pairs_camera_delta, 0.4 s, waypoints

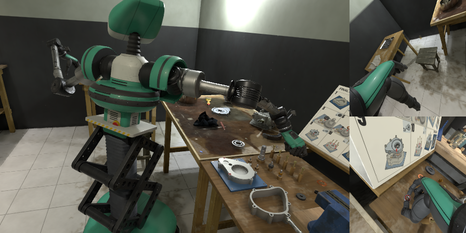R 575 189 1050, 9 88 47, 54 36 -76, 8, tips 18 31 106, 19 62 108, 6 46 62, -10 42 56, -22 41 51. L -695 -301 1500, -6 92 39, -50 31 -81, 96, tips 15 12 123, 21 -106 124, 4 -106 125, -13 -107 122, -28 -104 102. Base. Camera 581, 6 -92 -39

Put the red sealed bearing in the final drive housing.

R: position x=-67 y=-59 z=-44 rotation rx=+1.7 ry=-15.5 rz=-7.0 grip=-8 thumb thumb_x=+0 thumb_y=+7 thumb_z=-4 index index_x=+1 index_y=-10 index_z=-5 middle middle_x=+0 middle_y=+0 middle_z=+0 ring ring_x=+0 ring_y=+0 ring_z=+0 little little_x=+0 little_y=+0 little_z=+0 | L: position x=+0 y=+0 z=-1 | base forward=+0 left=+0 turn_left=+0.1
